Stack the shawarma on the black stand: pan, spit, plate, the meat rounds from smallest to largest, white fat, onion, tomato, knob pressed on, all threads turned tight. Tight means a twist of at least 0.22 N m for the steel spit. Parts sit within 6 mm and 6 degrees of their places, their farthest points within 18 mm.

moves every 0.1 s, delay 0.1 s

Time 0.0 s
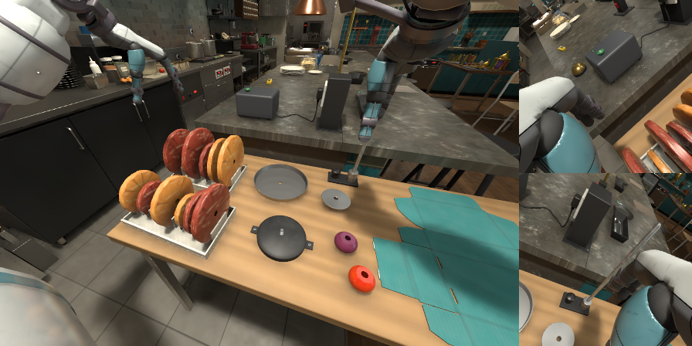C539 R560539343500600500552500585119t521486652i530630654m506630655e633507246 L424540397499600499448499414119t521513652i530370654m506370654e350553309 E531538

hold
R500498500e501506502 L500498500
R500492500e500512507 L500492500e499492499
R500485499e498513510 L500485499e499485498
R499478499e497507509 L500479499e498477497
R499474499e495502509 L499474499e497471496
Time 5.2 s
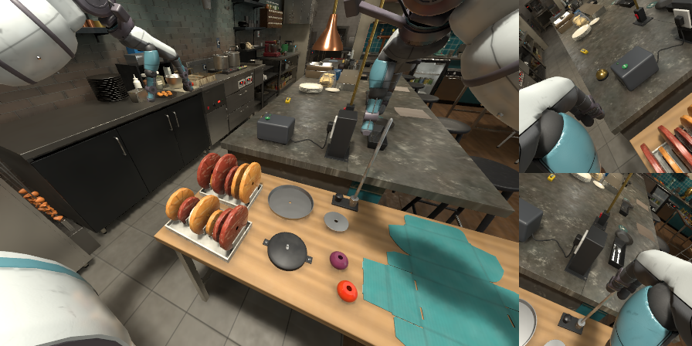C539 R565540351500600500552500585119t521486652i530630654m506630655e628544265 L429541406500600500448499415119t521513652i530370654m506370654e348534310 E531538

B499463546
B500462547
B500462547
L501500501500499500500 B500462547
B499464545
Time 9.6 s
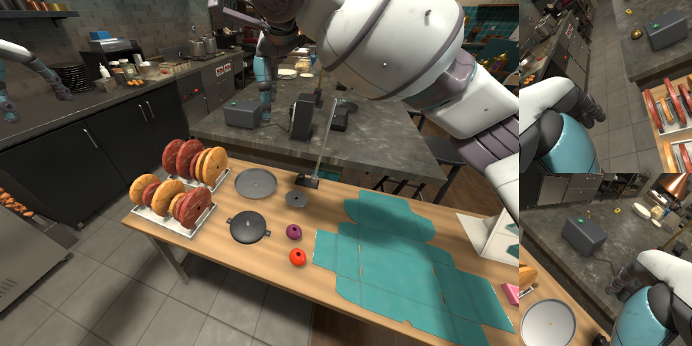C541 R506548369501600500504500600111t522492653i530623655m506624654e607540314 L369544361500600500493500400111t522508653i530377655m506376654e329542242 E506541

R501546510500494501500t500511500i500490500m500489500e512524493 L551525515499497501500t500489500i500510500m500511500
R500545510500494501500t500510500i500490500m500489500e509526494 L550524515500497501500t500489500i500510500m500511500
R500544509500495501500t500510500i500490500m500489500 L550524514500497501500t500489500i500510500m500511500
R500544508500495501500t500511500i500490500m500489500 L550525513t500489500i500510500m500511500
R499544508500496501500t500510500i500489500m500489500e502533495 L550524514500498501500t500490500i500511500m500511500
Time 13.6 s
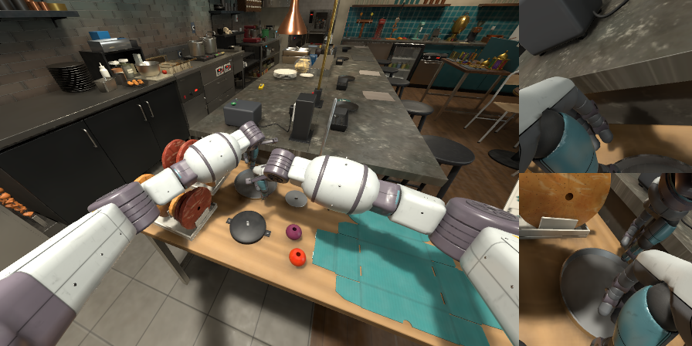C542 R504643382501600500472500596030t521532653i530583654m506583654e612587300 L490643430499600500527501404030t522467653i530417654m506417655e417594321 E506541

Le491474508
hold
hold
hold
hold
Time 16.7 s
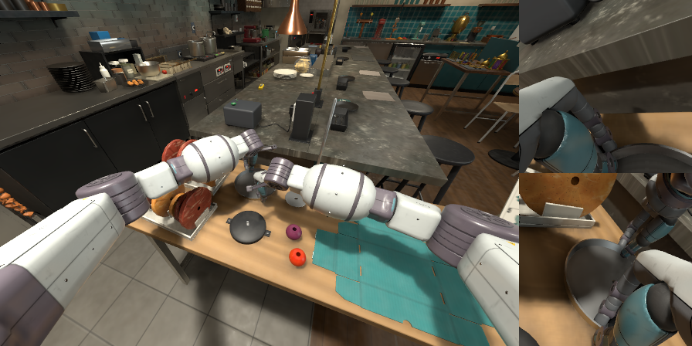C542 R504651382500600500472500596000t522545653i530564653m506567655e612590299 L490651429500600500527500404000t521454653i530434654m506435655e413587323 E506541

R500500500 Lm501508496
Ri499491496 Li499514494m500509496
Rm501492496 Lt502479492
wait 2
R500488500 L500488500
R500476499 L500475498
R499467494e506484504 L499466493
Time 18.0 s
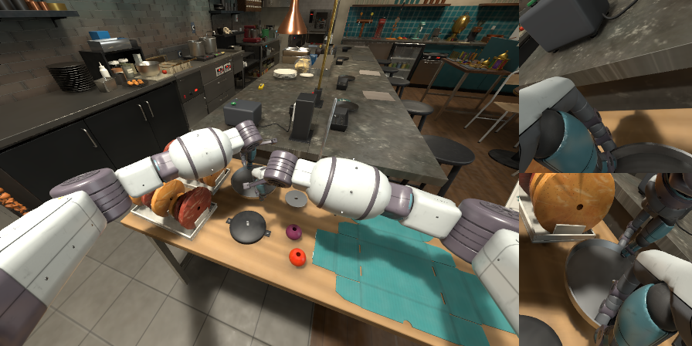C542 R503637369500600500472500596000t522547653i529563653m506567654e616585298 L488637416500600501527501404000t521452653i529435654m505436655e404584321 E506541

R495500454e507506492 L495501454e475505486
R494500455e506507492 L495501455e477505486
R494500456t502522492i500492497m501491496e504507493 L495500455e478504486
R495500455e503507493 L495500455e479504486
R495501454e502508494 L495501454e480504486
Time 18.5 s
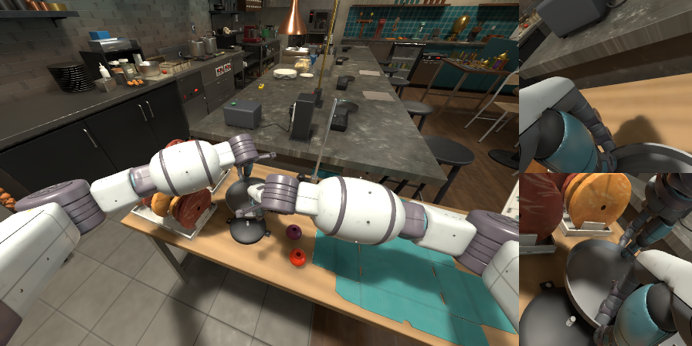C542 R500637346500600501472499596000t522547653i529564653m506567654e620589293 L485636393500600501527501404000t521452653i529435654m505436655e391586313 E506541

R495500456e500508495 L495500456e482503487
R495502461e499509496 L495503461e485504488
R496505469499500500500e498509496 L497505469e489504491
R497509479e498509497 L498509480
R498511489e498508497 L499511489
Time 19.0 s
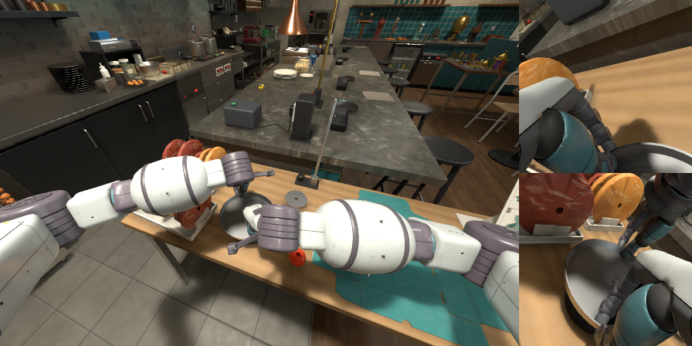C542 R498638326500600501472499596000t522547653i530564653m506567654e621593290 L483638373500600501527501404000t521453653i529435654m505436655e382588307 E506541

R499508496 L500508495
R500503499
hold
hold
R500501499 L500501499
R499503499 L499504498
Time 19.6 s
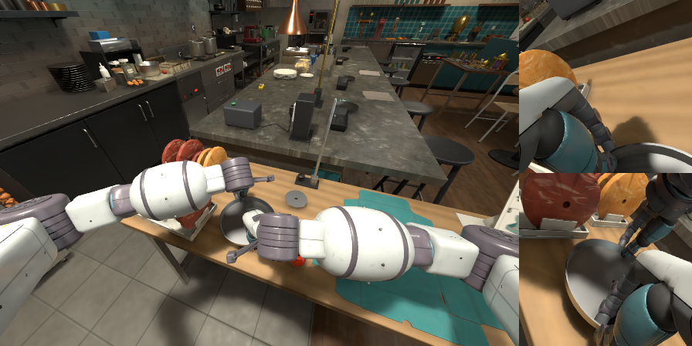C542 R497641324500600500472500596000t522547653i530564653m506567654e620595289 L483640371499600500527500404000t521453653i529435654m505436655e381589306 E506541

R499505499 L499505498
R500505499 L500504499
Lt501479492
Rt501522492i500492497m500490495 L500501500
hold
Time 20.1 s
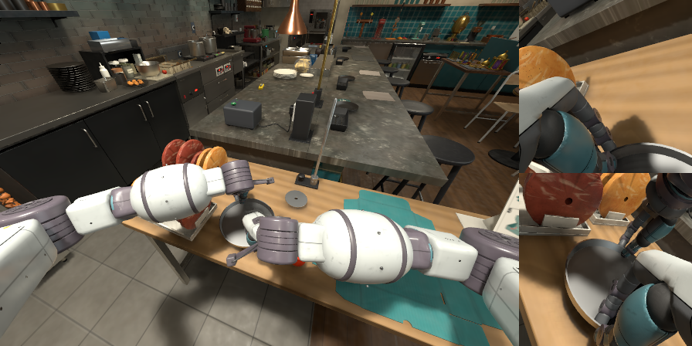C542 R497643323500600500472500596000t522547653i530564653m506568654e620597288 L483643370500600500527500404000t521453653i529435654m505436655e381590305 E506541

hold
R500503500 L500502500
R500506500 L500505500
R500507500 L500507500
R500506500t501516494i499494498m501492496 L500506500t501484494i500510496m501507496
R500504500t500506498i500498499m500497499 L500504500t500494498i500503499m501502499
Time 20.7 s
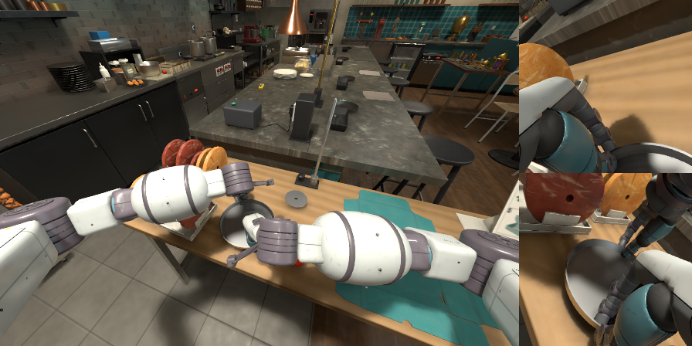C542 R497645324500600500472500596000t521547653i530564653m506568654e620598287 L483645370500600500527500404000t521453653i529435654m505436655e381592304 E506541

Rt500499500i500501500m500501500 Lt500501500i500499500m500499500
hold
Ri500501500m500501500 Li500499500m500499500
Rt500500499i500501500m500501500 Lt500501500
Rt500498500i500503500m500503500 Lt500503500i500497500m500497500
Rt500493500i500508500m500508499 Lt500507500i500492500m500492499
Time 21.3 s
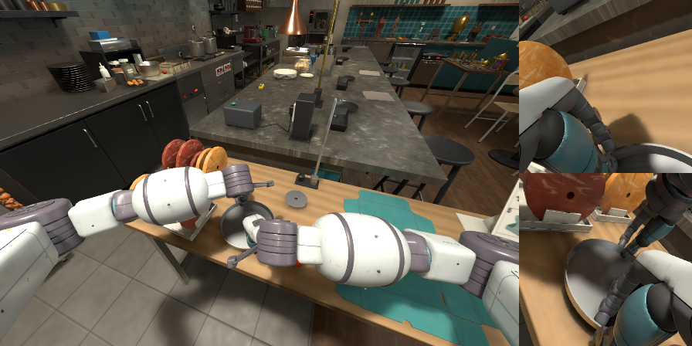C542 R497646324500600500472500596003t521545653i530566654m506570655e620598287 L483646370500600500527500404001t521455653i529433654m505434655e381592304 E506541

Rt500490500i500512501m500510500 Lt500510500i500489500m500487499
Rt500489500i500513501m500511500 Lt500511500i500488500m500486500
Rt500494500i500509501 Li500491500m501490500
Rm500503500 Lt500503500
Ri500502500
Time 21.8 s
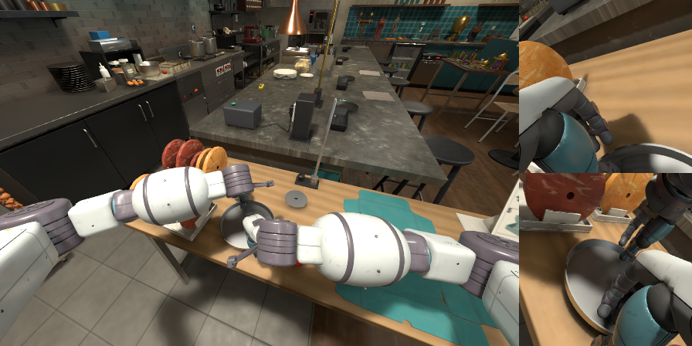C542 R497646324500600500472500596028t521533653i530581654m506583654e620598287 L483646370500600500527500404028t521467653i529419654m505418654e381592304 E506541

Lt500499500
hold
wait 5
R500486500e500492506 L500487499
R502471502500502501500t500498500i500502500m500502500e500486509 L498472499500502499500t500503500i500497500m500498500
R509461511501508502500t500495500i500505500m500505500e503484507 L488463495500508499500t500506500i500494500m500494500
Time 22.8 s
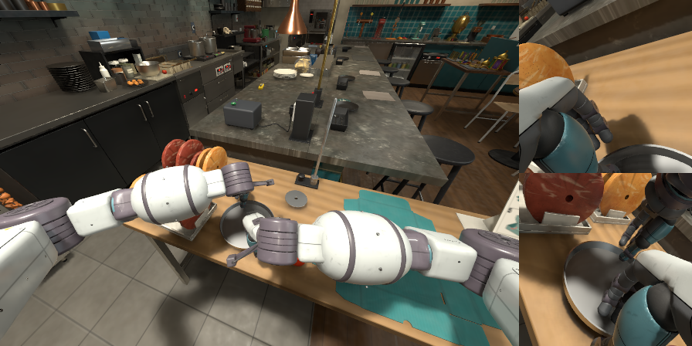C542 R497642324500600500472500596030t521533653i530583654m506583655e620597288 L483642370500600500527500404030t521467653i529417654m506416654e381591304 E506541

R519462520501515504500t500492500i500509500m500509500e508486502 L477463490499515499500t500509500i500491500m500491500
R529467528501519505500t500492500i500508500m500508500e516487495 L468461485499518499500t500511500i500490500m500490500
R538476532501519505500e522489488 L463461482499517499500t500511500i500490500m500489500
R544485534501519505500e525490482 L461462481499516499500t500511500i500489500m500489500
R547492533501519505500e525493480 L460464482499516499500t501511500i500489500m500489500
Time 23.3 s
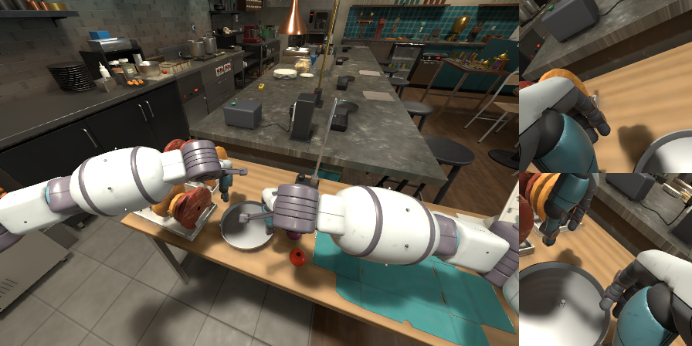C542 R511625336492600503500497600049t521523653i530593655m506593655e627590287 L469622364501600499501499400059t521481653i529402654m506402654e364577296 E506541

R548496533502520505500e523494479 L457466485499517499500t501511500i500489500m500490500
R548500532502520504500e520496480 L453471488499516499500t500511500i500490500m500490500
R547501531502519504500e517497481 L448476494500515500500t500511500i500490500m500489500
R546504530502519504500e514499484 L445485499500514500500t500511500i500489500m500489500
R545506530502519503500e511500487 L444494505501513500500t500511500i500489500m500489500
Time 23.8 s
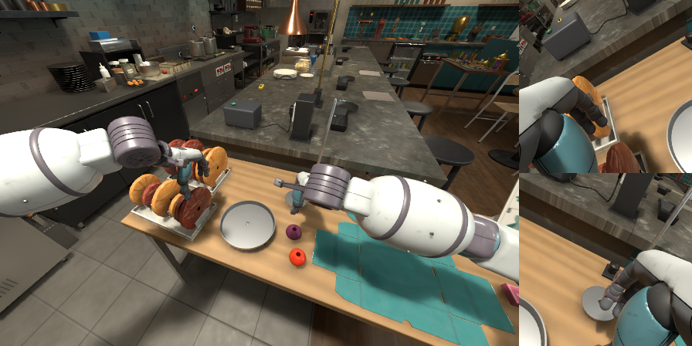C542 R535624353485598509535497594050t521523653i530593655m506593655e638587277 L445608358500600499473499404094t521499653i530385655m506384654e342560273 E506541

R543507530502520503500e507500490 L446503509501512500500t500511499i500491500m500489500
R540507531502520503500e503502494 L459512509501510500500t500509499i500493499m500491500
R538508531503519503500e500503497 L475516506500508500500i500495499
R535510532503519503500e497506500 L489512503
R532509532503520503500e494507504 L496504502
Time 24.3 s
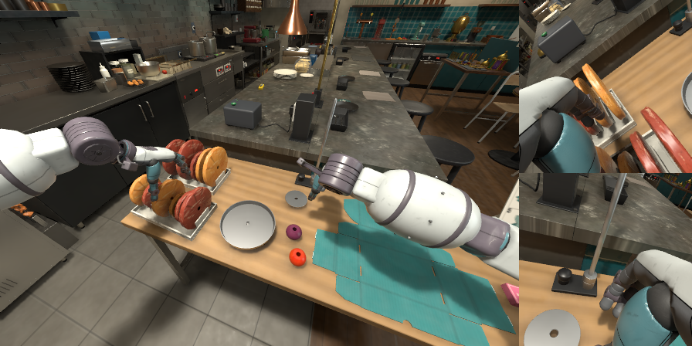C542 R557628370483597518565497576050t521523653i530593655m506593655e642587272 L425611361500600500455500411119t521514652i530371654m506370655e334552255 E506541

R528510533503520503500e489508509
R523510536503519503500e485509513
R516513540503519503500e478511519
R510516542503518502500e473512523
R503517536502513501500
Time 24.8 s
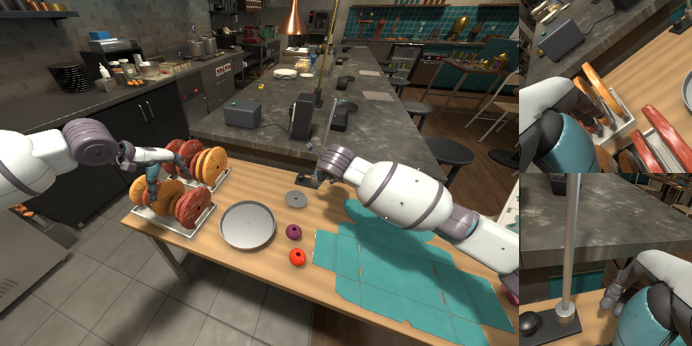C541 R569633389484595528587500549050t521523653i530593655m506593655e636591277 L424612361500600500455500411119t521514652i530370653m506370655e333552255 E506541

R497515526502508501500
R496509514
hold
hold
hold
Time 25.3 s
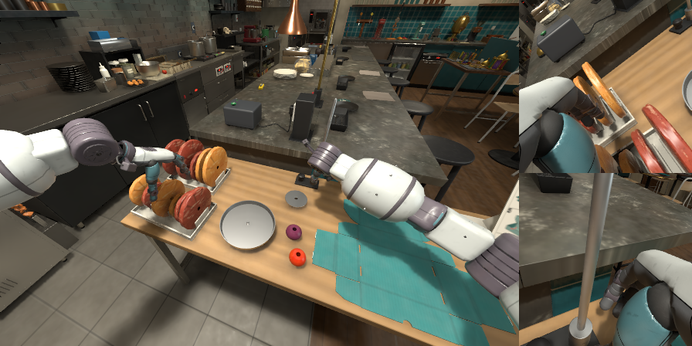C542 R569638398486594531592501540050t521523653i530593655m506593655e627595283 L424612361500600500455500411119t521514652i530370653m506370655e333552255 E506541

R499501500
hold
R499501500
hold
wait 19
R496506509
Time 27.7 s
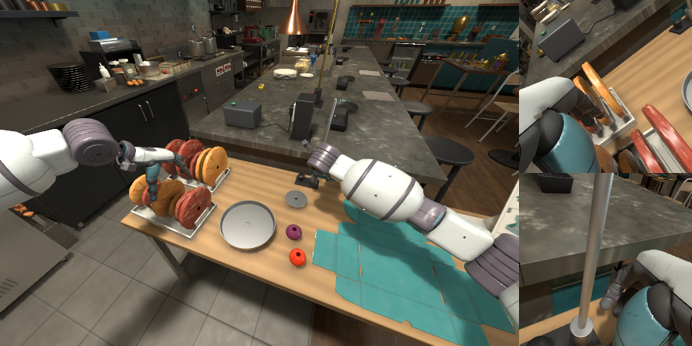C542 R569638398486594531592500540050t521523653i530593655m506593655e627595283 L424612361500600500455500410119t521514652i530370653m506370655e333552255 E506541

R492511517
R491514518
R494512514
R496512510e492501506
R497511507
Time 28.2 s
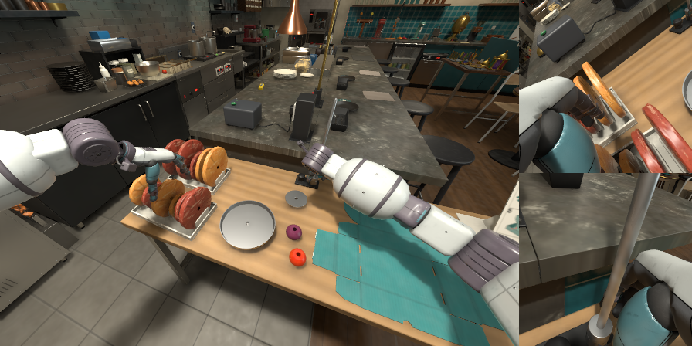C542 R566643405486594531592501540050t521523653i530593655m506593655e621597287 L425612361500600500455500410119t521514652i530370653m506370655e333552255 E506541

R498507503
hold
hold
Rt500503500i500498500m500498500
Rt500506500i500495500m500495500
Rm500495500
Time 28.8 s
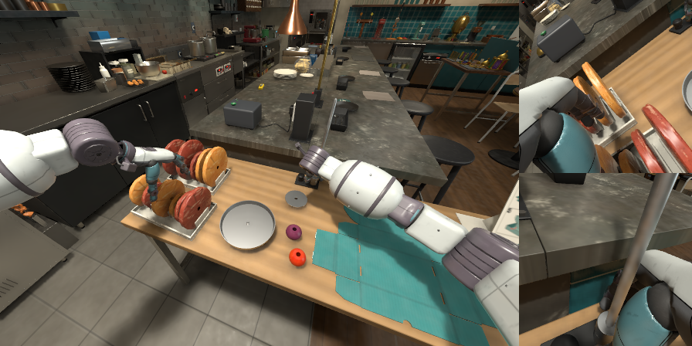C542 R565646407486594531592500540047t521524653i530592655m506592655e620598288 L424612361500600500455500411119t521514652i530370653m506370655e333552255 E506541

Rt500504500i500495500m500495500
Rt500503500i500495500m500495500
Rt500503500i500495500m500495500
Rt500504500i500495500m500495500
Rt500504500i500495500m500495500
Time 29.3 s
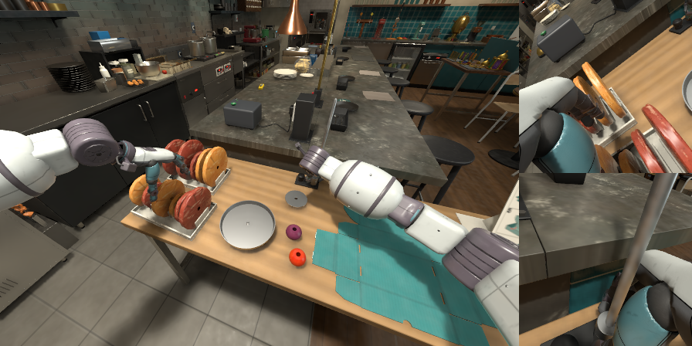C542 R565646406486594531592500540034t521530653i530584655m506585655e620598288 L424612361500600500455500410119t521514652i530370653m506370655e333552255 E506541

Rt500504500i500495500m500495500
Rt500499500i500495500m500500499
Rt500507499i500496499m500498499
Rt502520494i499489496m501493497
Rt502526492i499486495m501491497
Rt502524493
